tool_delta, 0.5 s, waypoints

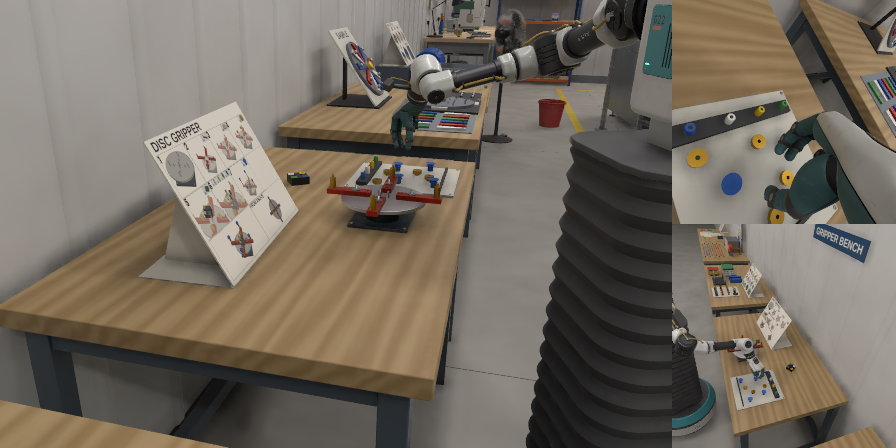R 193 394 1634, 5 99 -9, -35 10 93, 37, tips 15 21 125, 24 72 126, 7 73 125, -10 40 66, -21 39 60. Base. Camera 1327, 0 36 93, 100 -1 0

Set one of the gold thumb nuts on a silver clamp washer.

R438534558488505545499t500500500i500501500m500501500r500500500l501500500 B500500500
